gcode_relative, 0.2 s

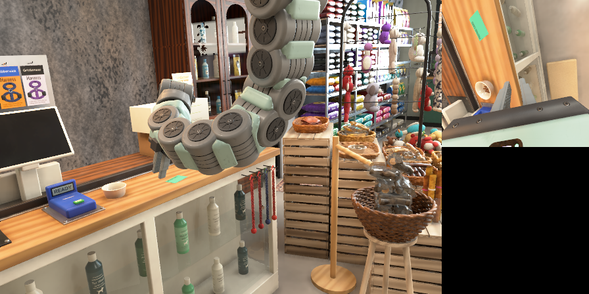R 611 -144 274, 41 -10 -91, -88 20 -42, 22. Base. Camera -115 653 607, 50 -83 -24, -86 -50 -6

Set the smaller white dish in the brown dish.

G91 G1 X8.4 Y1.3 Z-1.0
